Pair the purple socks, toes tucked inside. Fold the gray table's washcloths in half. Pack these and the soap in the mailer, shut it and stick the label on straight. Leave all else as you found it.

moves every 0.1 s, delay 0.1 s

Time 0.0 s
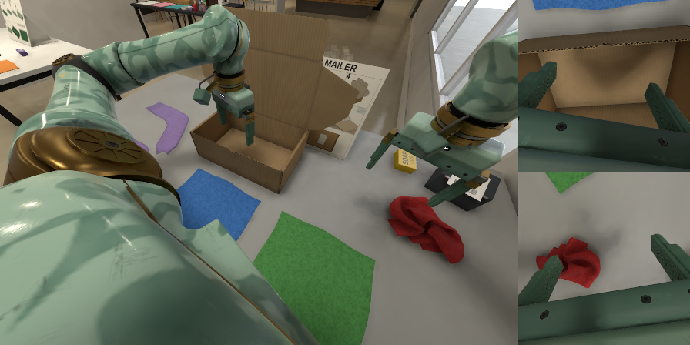C552 R568572296500600499432500574110e593512229 L480577345499600500432499574110e411538335 E548552

hold
E491500
E469498
E438497
E405495
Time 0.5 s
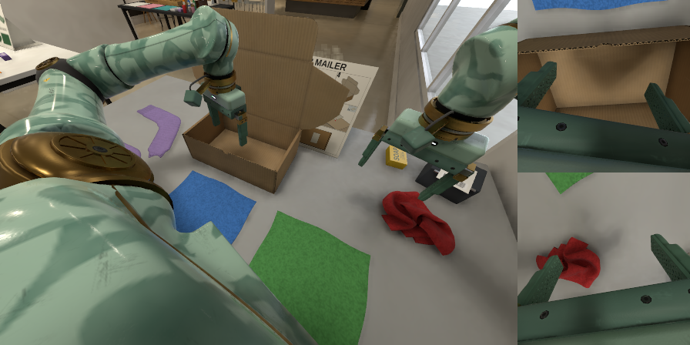C551 R563572301500600499427500569110e593512235 L472577343499600500427500568110e403538328 E544552

E379494
E364493
E361493
E370494
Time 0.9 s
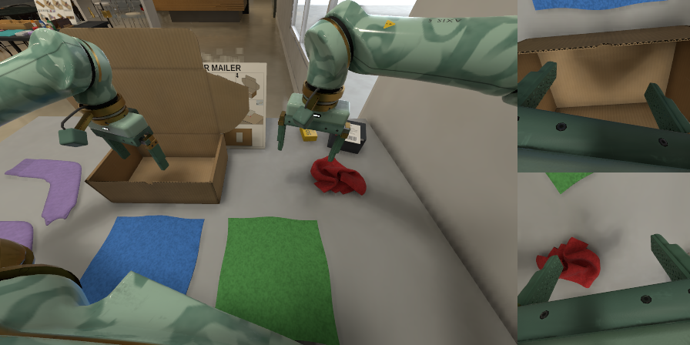C550 R517573324500600499403500523110e576513282 L417578315499600500403500523110e365538267 E514550

E392495
E423496
hold
hold
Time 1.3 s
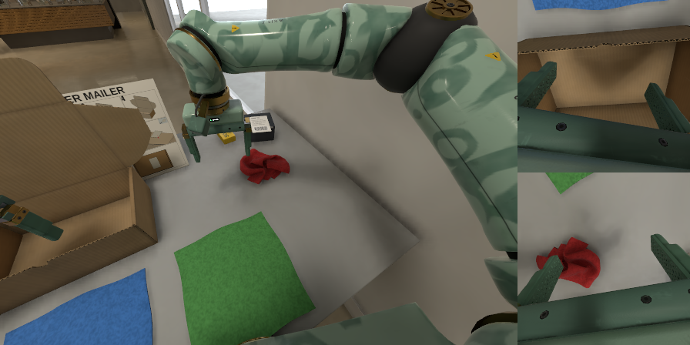C549 R473573322501600499402500478110e544513310 L387579270500600499402500478110e361539205 E488549

hold
hold
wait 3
E504500
E519498
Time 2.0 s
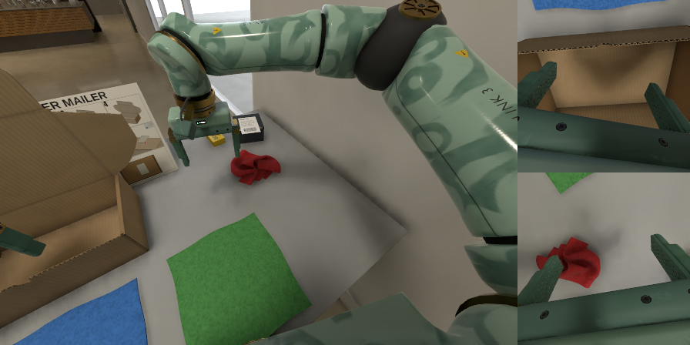C548 R469573321501600499403500475110e541513312 L385579266500600499403500474110e362539200 E486549

E544494
E573489
E602485
E627481
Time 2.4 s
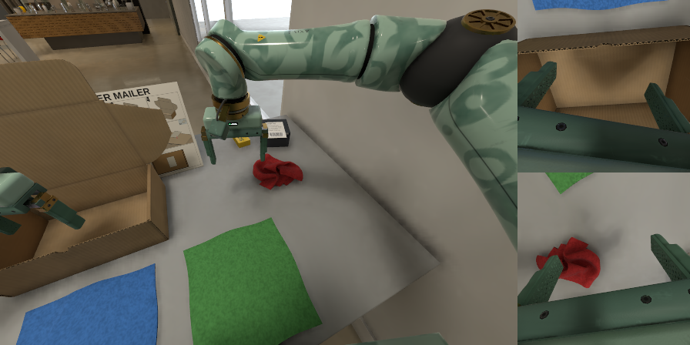C547 R490574325500600499400500495110e558514300 L396579288500600500400500495110e359540228 E498547

E646478
E658477
E662476
E659477
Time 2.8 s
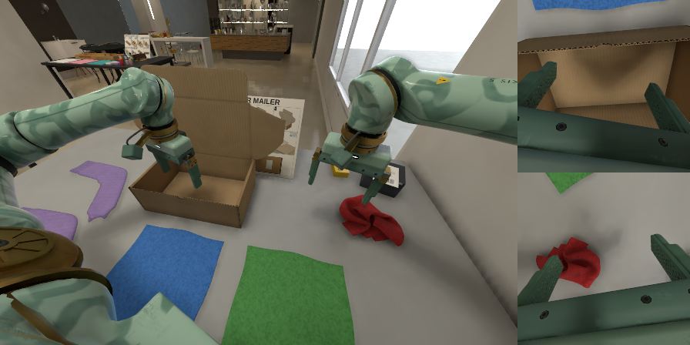C541 R550576308500600499417500556110e590517248 L453582335499600500417500556110e388542309 E535542

E648478
E630481
E605485
E576489
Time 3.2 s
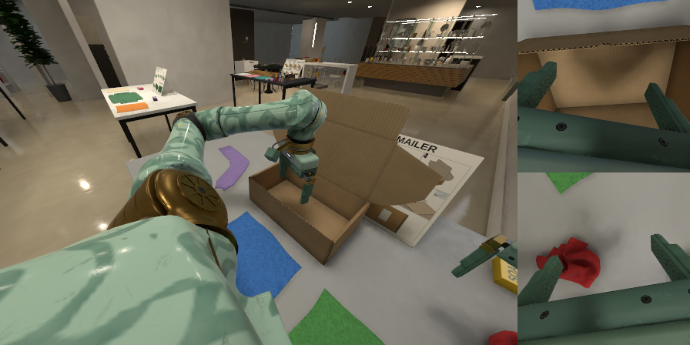C536 R590579259499600499467500594110e586519187 L528584339499600500467500594110e460544357 E571536

E544493
hold
hold
hold
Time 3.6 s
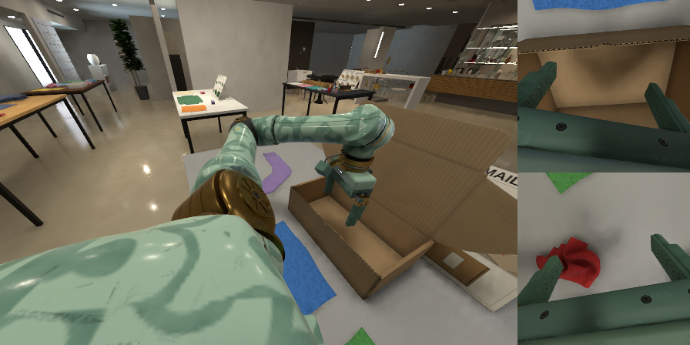C534 R595579239499600499487500599110e577520170 L551585330500600500487500599110e488545361 E583534

hold
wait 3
B498503503
B494509508
R498499501 L498500501 B490515514
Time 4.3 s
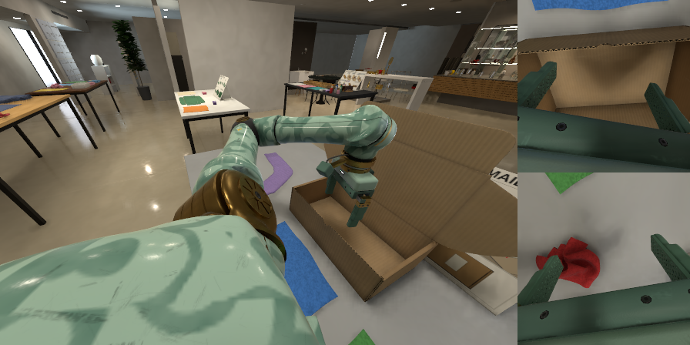C534 R595580239499600500487500599110e576520170 L551585330499600501487499599110e488545362 E583534

B487520520
B484525524
B480530528
B478533531
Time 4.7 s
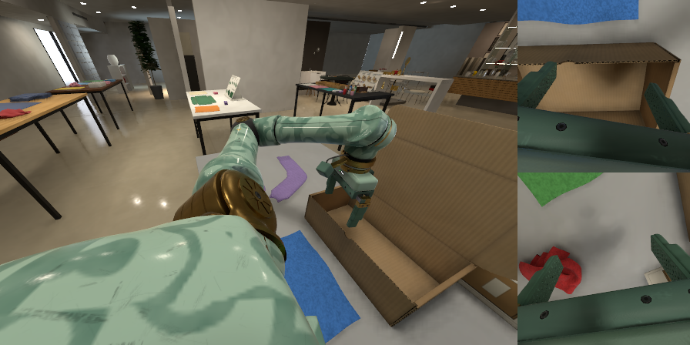C534 R595580239499600500487500599110e576520170 L551585329499600501487499599110e488545361 E583534

B476535533
L500499500 B475537535
B475538535
B476537534
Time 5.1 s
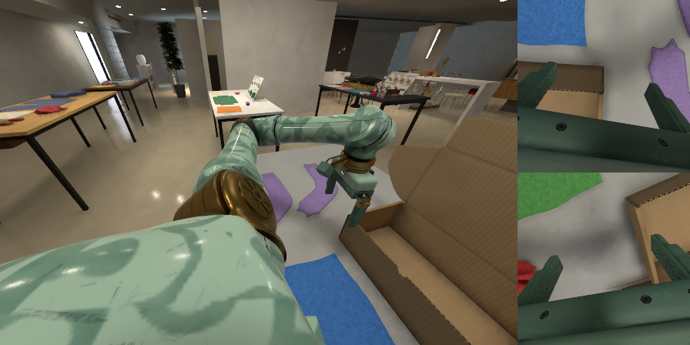C534 R595579239499600499487500599110e576520169 L551585330499600500487499599110e488545361 E583534

B477534533
B479531530
B481528526
B485523522
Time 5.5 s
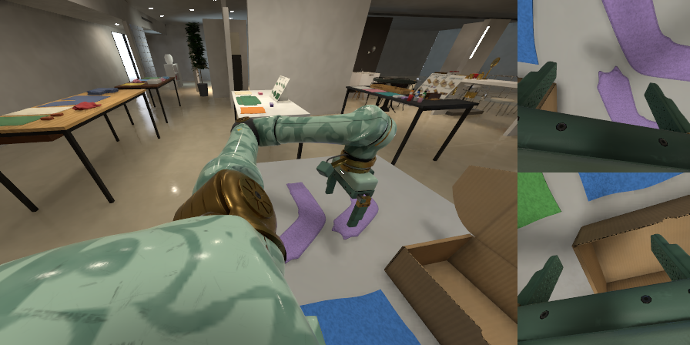C534 R595579239499600499487501599110e576520169 L551585329500600500487500599110e489545361 E583534

B488518517
B492513512
hold
B499503501
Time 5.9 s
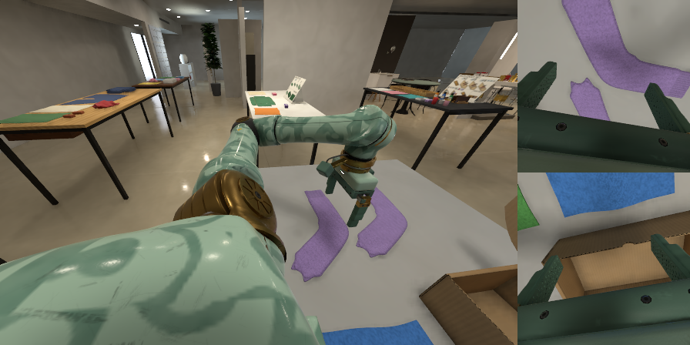C534 R595579239499600499487501599110e577520169 L551585329500600500487500599110e489545361 E583534

B500507500
B500512500
B500518500
B500524500
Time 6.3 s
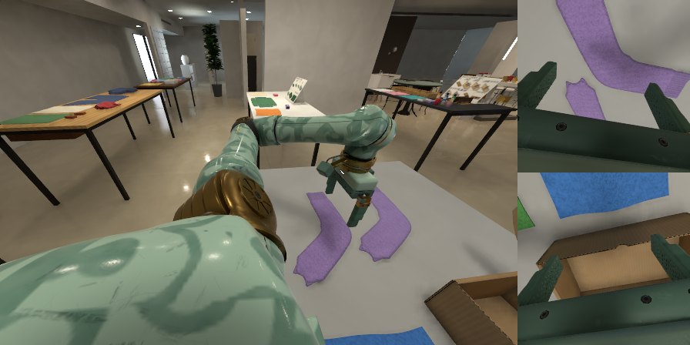C534 R595579239499600500487500599110e576520170 L551585330499600501487499599110e488545361 E583534

B500528500
B500533500
B500539500
B500543500
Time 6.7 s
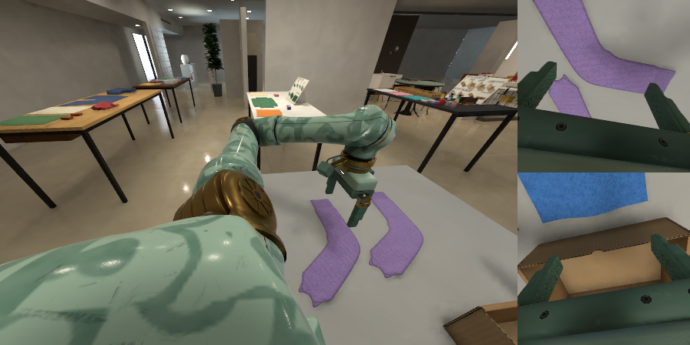C534 R595579239499600500487500599110e576520170 L551585330499600501487499599110e488545362 E583534

B500546500
B500549500
B500551500
B500553500
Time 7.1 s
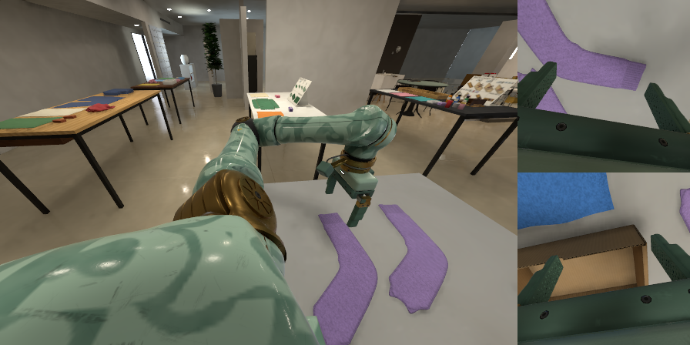C534 R595579239499600500487500599110e576520170 L551585330499600501487499599110e488545361 E583534

B500554500
B500554500
B500554500
B500554500
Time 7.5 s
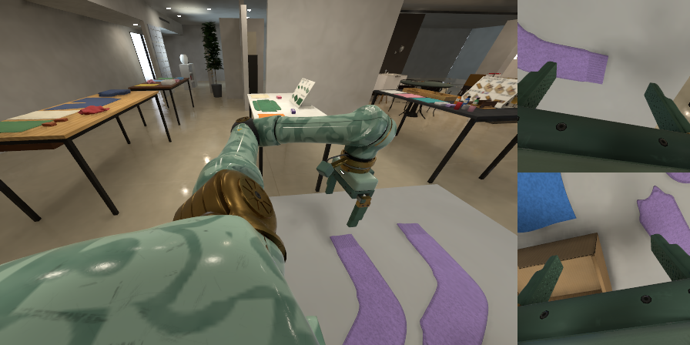C534 R595579239499600499487500599110e576520169 L551585329499600500487500599110e488545361 E583534

B500552500
B500549500
B500547500
B500544500
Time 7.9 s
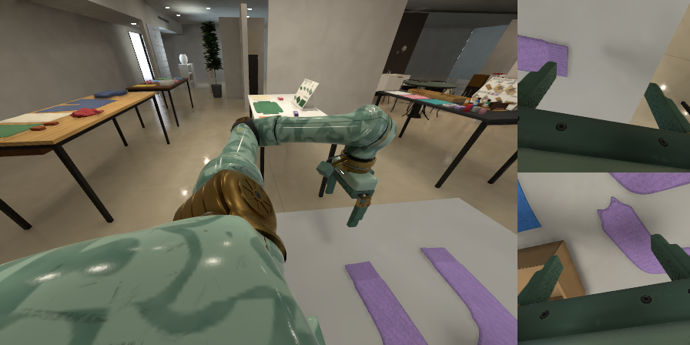C534 R595579239499600499487501599110e576520169 L551585329499600500487500599110e488545361 E583534

B500540500
B500535500
B500530500
B500525500
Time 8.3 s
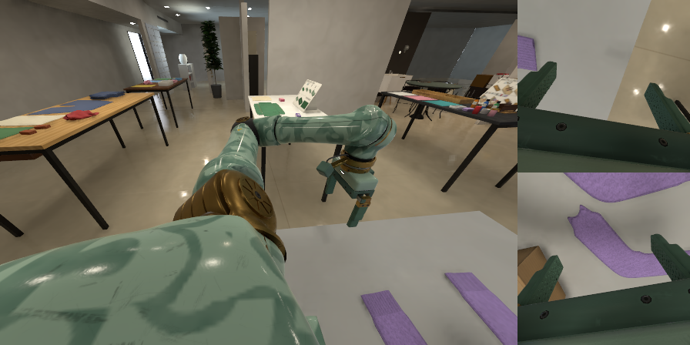C534 R595579239499600499487501599110e576520169 L551585329499600500487500599110e489545361 E583534

B500519500
B500513500
B500508500
hold
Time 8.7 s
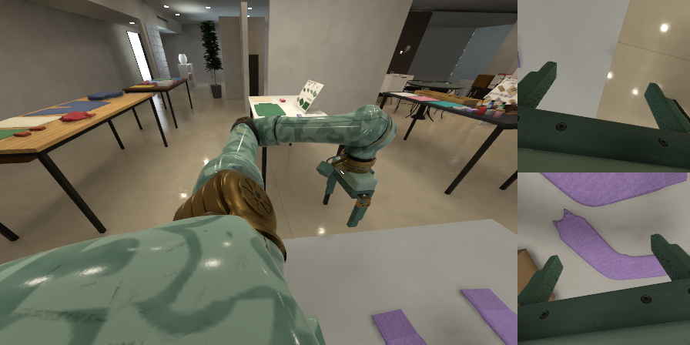C534 R595579239499600499487501599110e576520169 L551585329499600500487500599110e488545361 E583534

hold
hold
E496502
E479506
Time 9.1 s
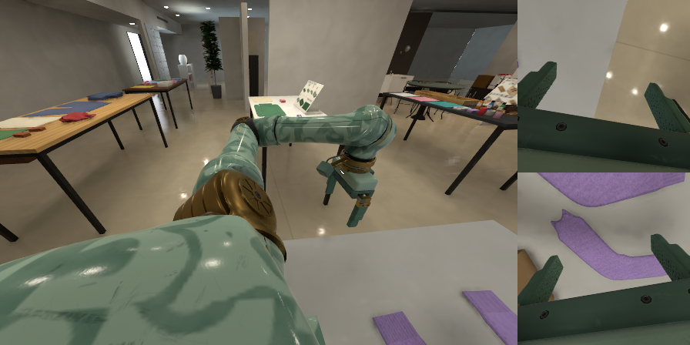C534 R595579239499600499487500599110e576520169 L551585330499600500487500599110e488545361 E583534

E452513
E420522
E391530
E367536
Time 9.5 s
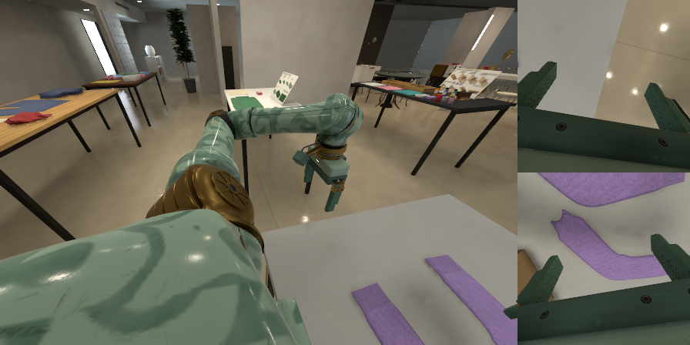C537 R591578256499600499470500595110e584519184 L532584338499600500470500595110e465544358 E573537

E352540
E346541
E351540
E365537
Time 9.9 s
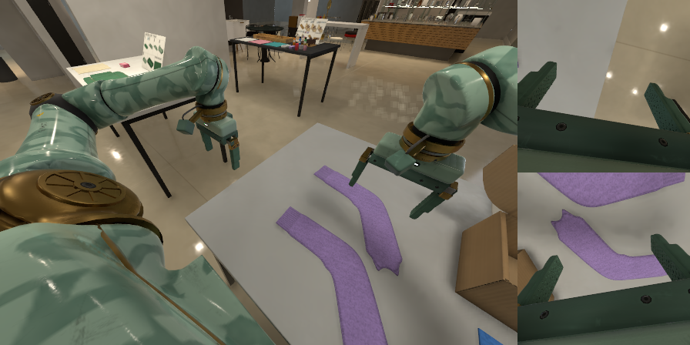C546 R555574306500600499421500561110e591514244 L460579339499600500420500560110e393540317 E538547

E388531
E418522
E452513
hold
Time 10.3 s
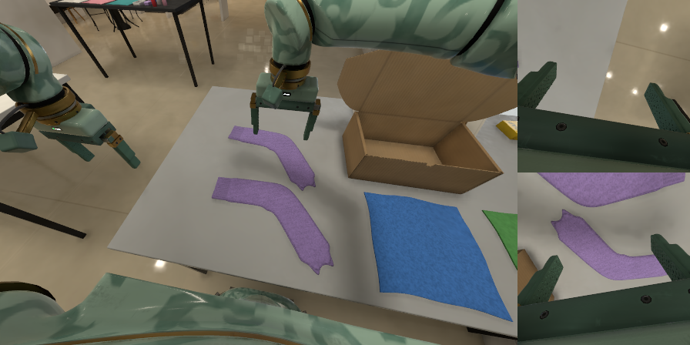C555 R506571327500600499401500512110e569511291 L408576307499600500401500512110e361537254 E507555

hold
hold
hold
hold
hold
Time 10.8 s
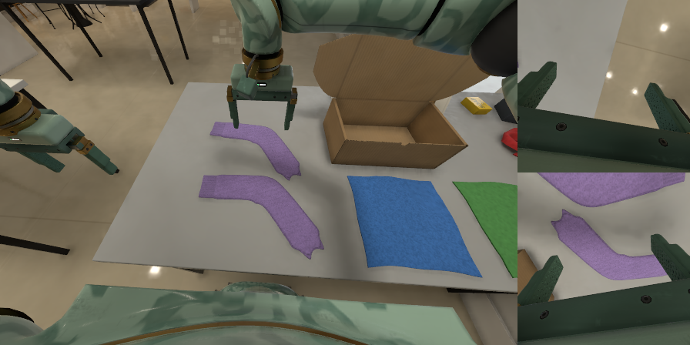C556 R498570328500600499400500504110e564511297 L402576300500600500400500504110e360536243 E503556

R503500500500504500496 L508500508500500500496
R507500500500508500490 L516500517500501500490
R509501501500510500500 L521500524
R510502501500511500493 L523500526500501500493e515513537
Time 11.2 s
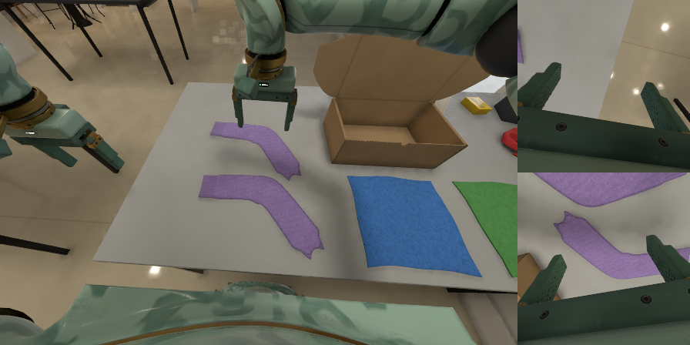C556 R500570328500600499401501512100e565511297 L406576305500600499400500505100e362542250 E503556

R510503500500512500500 L525501527501502500500e516506535
R510504500500513500492 L526502529501502500492e518501535
R511506501500514500500 L527503531500502500500e520498535
R511508501500515500492 L528504532501502500492e523501534
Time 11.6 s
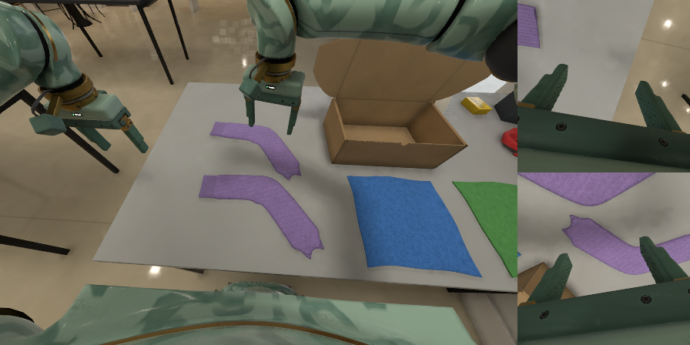C556 R505572328500600499405501531085e569512297 L417577318500600499400500507085e369545267 E503556

R511510501500516500500 L528506532501502500500e526507533
R511512500500517500491 L528507533501502499491e528507531
R511513501501517500500 L528508534501502499500
R510514500501517500491 L527508533501502500491
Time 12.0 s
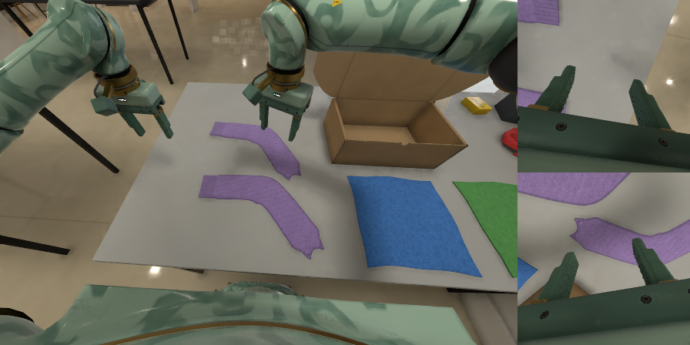C556 R510577329500600499416501554068e574515297 L429580333500600499401500510068e381547281 E503556

R510516500500518501500 L526510532501502500500
R510516500500518500491 L525512532501502499491
R509518500500517500500 L523513531501502499500
R507518500501517500492 L522513530502502500492e536514516
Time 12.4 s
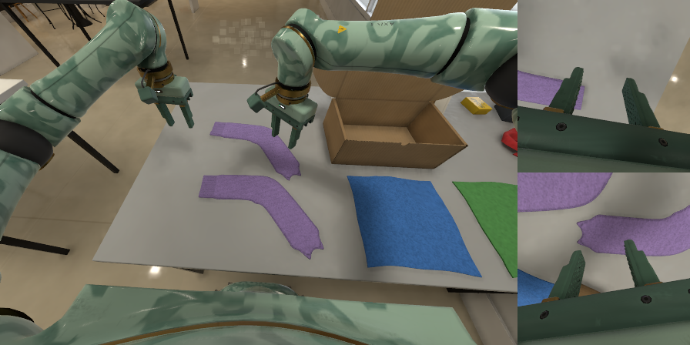C556 R514585329500600500434500575050e578520297 L441584347500600499401500514050e396550293 E503556

R507518499500517500500 L521514529502502500500
R507518500500516500500 L519515528501502499500
R506519500500511500500 L517517526
R505521499500505500500 L515521523
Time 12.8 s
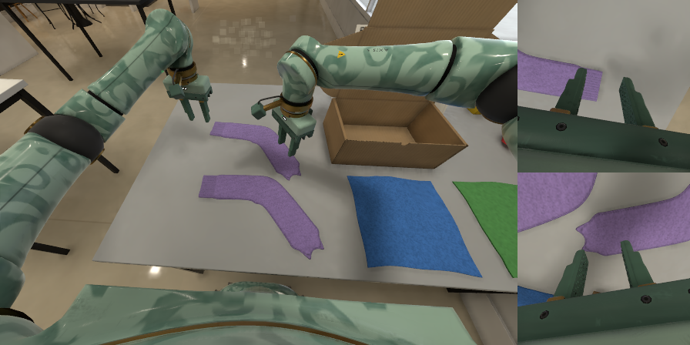C556 R517593329500600500454500589042e581526297 L450590360500600499401500516042e412554300 E503556

R504523499 L513525521
R503525499501500500497 L512529520501501500497
R503524500501500500497 L510530518501500500497
R503523499 L509529516
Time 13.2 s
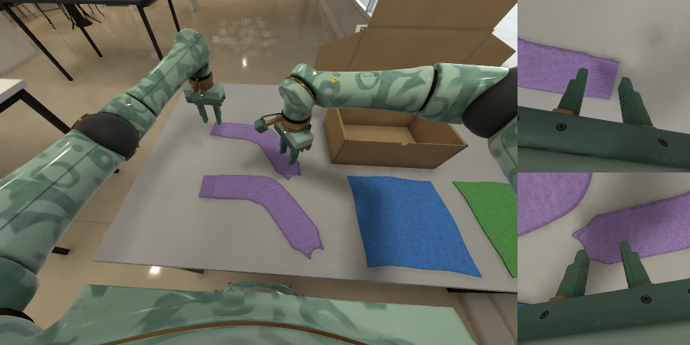C556 R519604329500600500456500590039e582532297 L456602369500600498401501517039e427555303 E503556

R502521499 L507527514502500500500
R502518499 L505523512
R501510499 L502514507
hold
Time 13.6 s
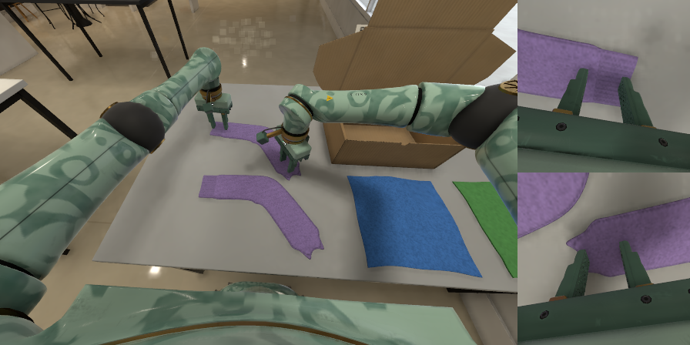C556 R520613329500600500456500590039e582538297 L459612375500600499401500517039e442550304 E503556

hold
hold
R500500500
hold
R500502500 L499502499
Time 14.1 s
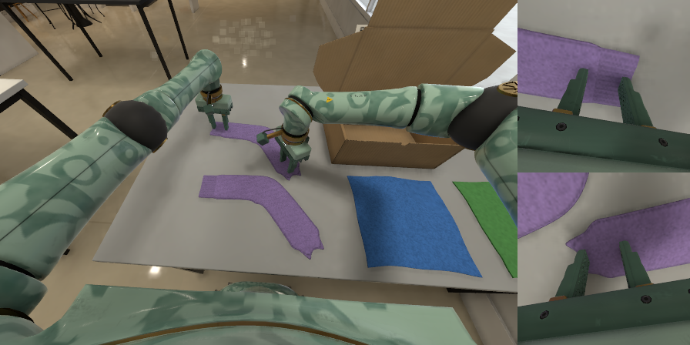C556 R520613329500600500456500590039e582538297 L458613375500600500401500517039e443550305 E503556

R500505500 L500506499
R500507499 L500508500
R500505499 L500505500
R500503499 L500503500
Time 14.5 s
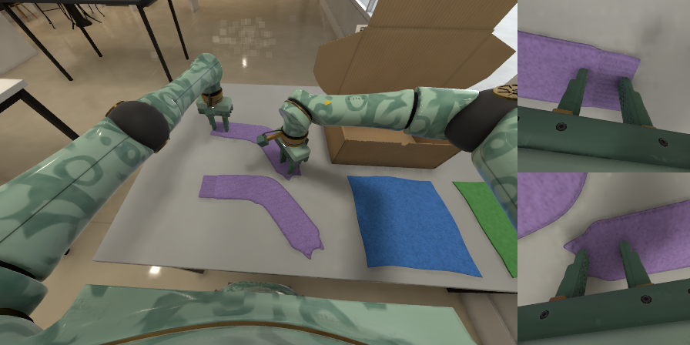C556 R520615329500600500456500590039e581539297 L458615375500600500401500517039e445550304 E503556

R499502500
R500503500
R500503500
hold
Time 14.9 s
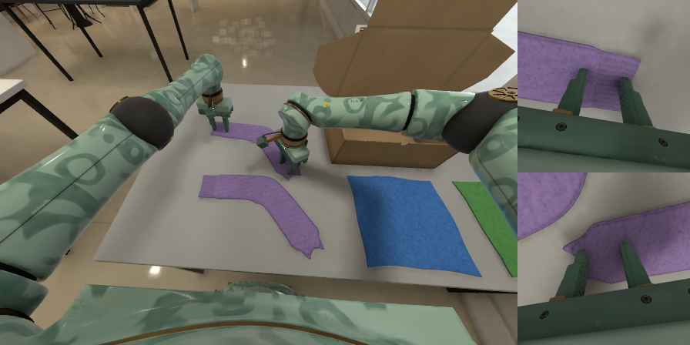C556 R519616329500600500456500590039e581540297 L458615375500600500401500517039e447548305 E503556

hold
R500503500500500500494 L500503499500500500494
hold
R500503501500500500496 L501503499499500499494
hold
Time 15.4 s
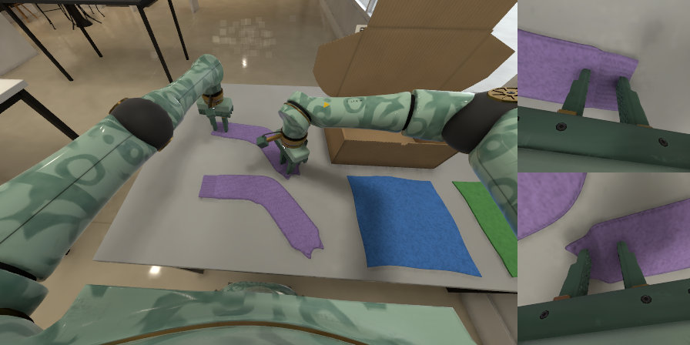C556 R519616329500600500456500590033e581540297 L458615375499600501401499517033e447549305 E503556

R499502501500500500494 L502503499500500500495
hold
R500503501500500500495 L501503499500500499495
R500503502 L502503499
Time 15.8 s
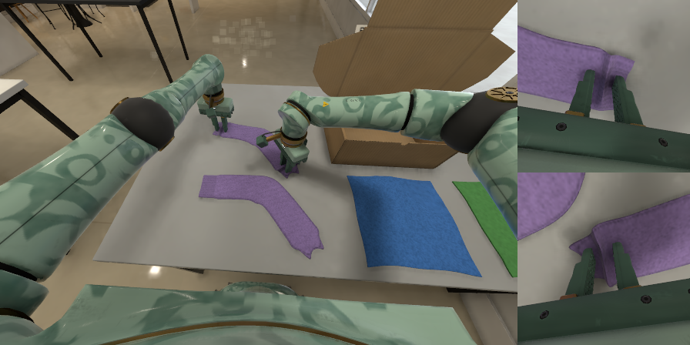C556 R519616330500600500457500590023e581540297 L459615375499600500402499517023e447548305 E503556

R499502502500500500495 L501503499499500500495
L502503499
R500503501500500500496 L502503499500500500495
L502503499500500499500
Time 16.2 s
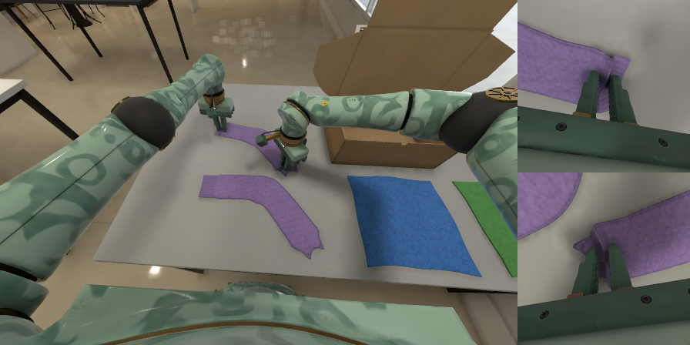C556 R519616330500600500457500590014e580540297 L459615375499600500401499517014e448548305 E503556

R500502501500500500497 L501503499500500499497
R500502502 L502503499
R500503501
R499503501 L501503499
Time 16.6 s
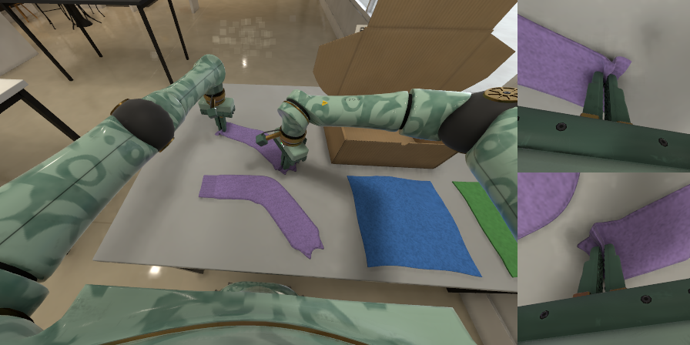C556 R519616331500600500457500590005e580540298 L460615375500600501402500517004e447549305 E503556

hold
hold
hold
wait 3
R499496500 L501497498
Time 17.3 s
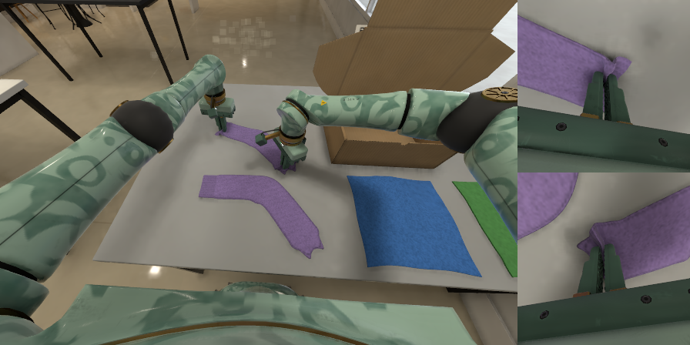C556 R518616331500600500457500590005e580540298 L460615375500600501402500517004e446550305 E503556

R498489500 L501491497499499500500
R498483498 L499485495
R499480496500499499500 L500481493
R498480496 L500481492
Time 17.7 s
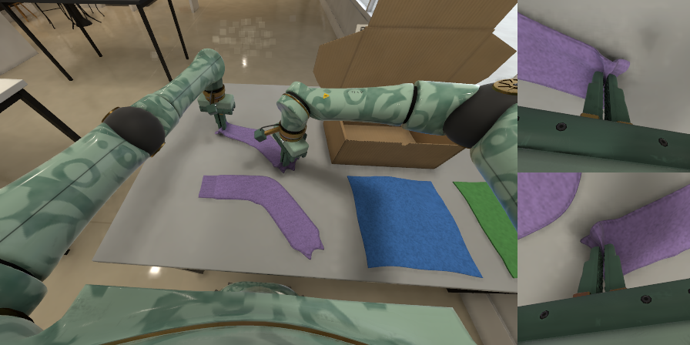C556 R518611330500600500456500590005e580538297 L461611373500600500401500516004e441552304 E503556

R498480496 L501481490
R500479492 L502480488
R501477489 L503478486
R502477486 L504477483
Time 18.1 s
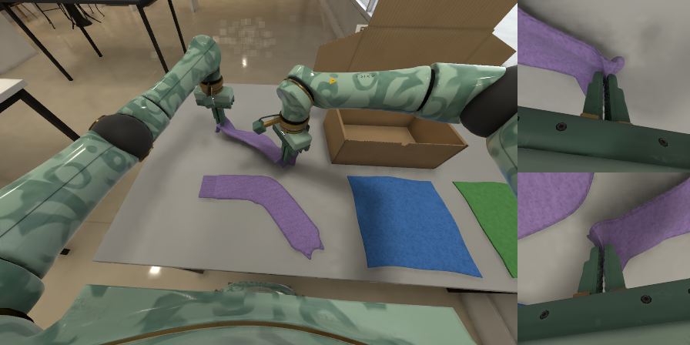C556 R517602328501600500456500590005e581532297 L462602369500600500401500516004e434556303 E503556

R503478483 L506477481
R504480481 L506480478
R505484479 L506484477
R505491479499499500500 L506490476
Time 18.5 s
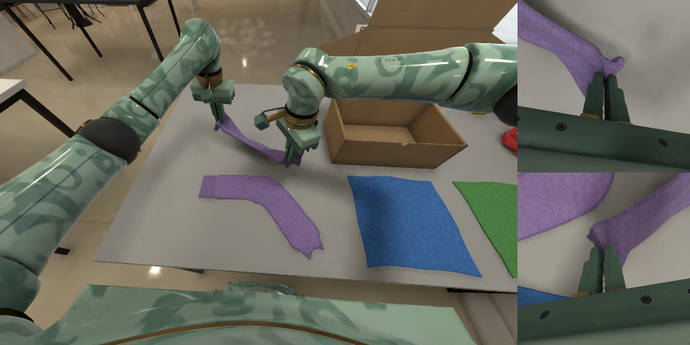C556 R519592320500600501456500590005e585526295 L464593361500600501401500516004e427557302 E503556

R506496480 L506495475498499500500
R506498479500498500500 L506498475498497500500
R507499478500497500500 L505499474499497499500
R507499478499497500500 L504499473499498499500
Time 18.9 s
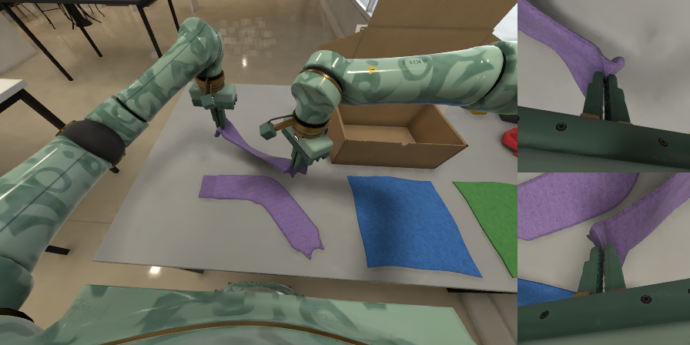C556 R522591311500600500454500589005e590524293 L467591350500600500401500514004e420557301 E503556

R508499479499498500500 L504499473499498500500
R509500479500497500500 L505499474499497500500
R509500479 L504499473
R509499479499498499500 L503500474499498500500e490500497
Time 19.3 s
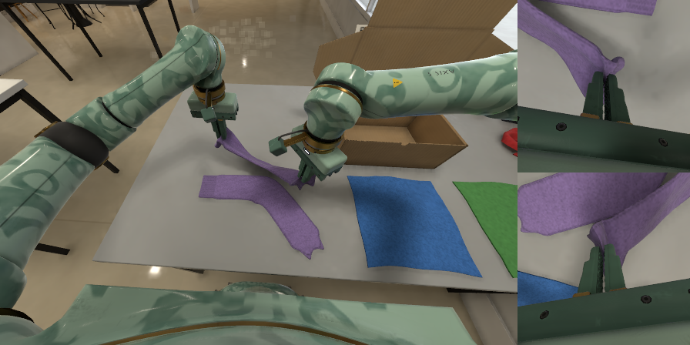C556 R526590302500600500450500587005e596524290 L469590339500600500401500510004e413557299 E503556

R508499480499497499500 L503500475499498500500e492500497
R508500482500498500500 L503500477499498500500e492498497
R508500483500498500500 L503499478499498500500e493497498
R508500484 L502499480499498500500e494498498
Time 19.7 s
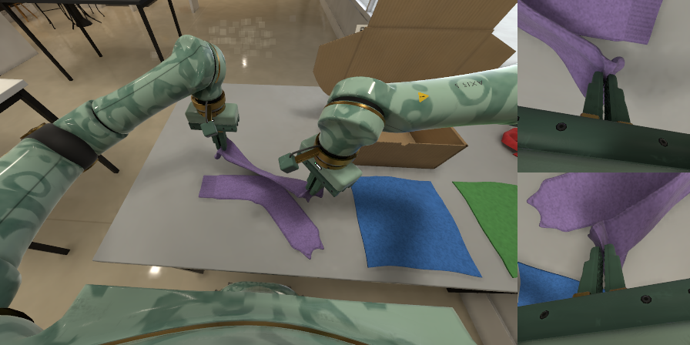C556 R529590294500600500447500585005e600524288 L470590328500600500400500507004e409556298 E503556

R506499487500499500500 L502499484
R503499493 L501499490
R501500497
hold
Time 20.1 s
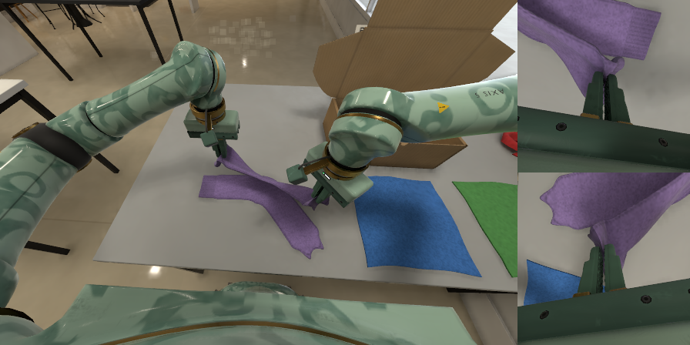C556 R531590289500600500446500584005e603524286 L471590323500600500400500506004e407556297 E503556

R500500500499500500500
hold
hold
R498502496 L497502496
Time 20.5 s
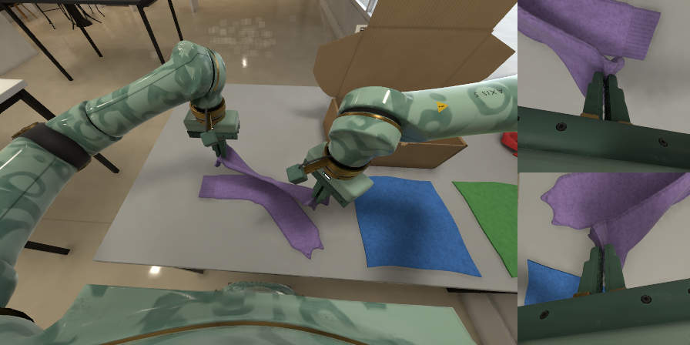C556 R532590289500600499446501584005e603524286 L471590323500600499400500506004e407555297 E503556

R495504492 L495505492
R494506489 L494507490
R494508488 L494508489
R494510488501500500500 L493510489501500500500
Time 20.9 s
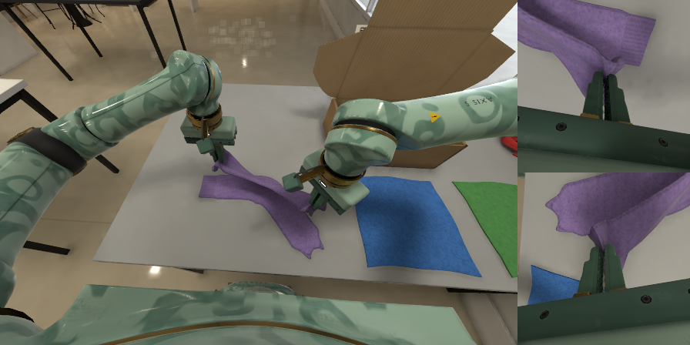C556 R530593286500600499446501584005e601525287 L469593320500600499400500506004e404557296 E503556

R493512488 L493511489
R493513488 L493513488
R494514489 L494514489
R495516490 L495516490e495515490
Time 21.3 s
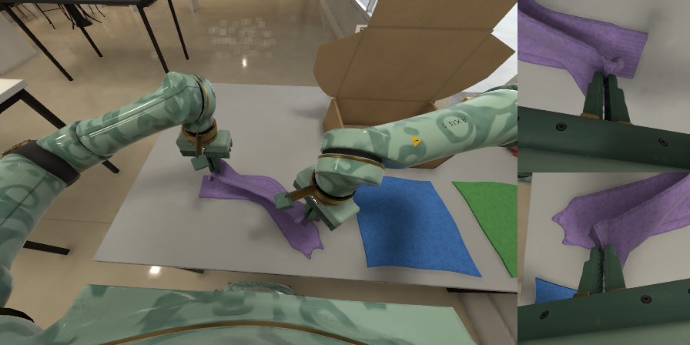C556 R527598281500600500446500584005e598529290 L466598315500600500400500506004e400561292 E503556

R495517491 L495517491e496517490
R496517492 L496517492e496515490
R497516494 L497516494e497513491
R498515495 L498515495e498512491
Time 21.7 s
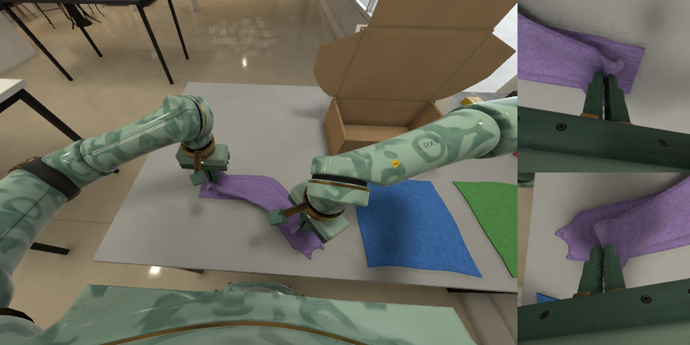C556 R525606277500600500446500584005e594534292 L464606311500600500400500506004e398567287 E503556

R498514497 L498514496e499511492
R499513498 L499512498e500510493
R500511498 L499510499
R500506499 L500505499
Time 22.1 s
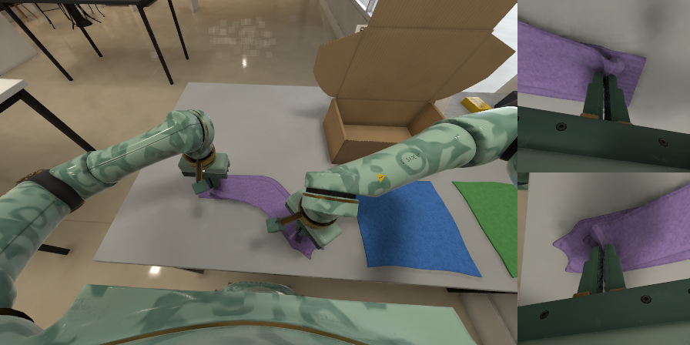C556 R524612276500600500446500584005e592539292 L463612310500600500400500506004e398572284 E503556

L500501499
hold
hold
R500499499500500500516 L499500500500500500517
R501500498 L497500500
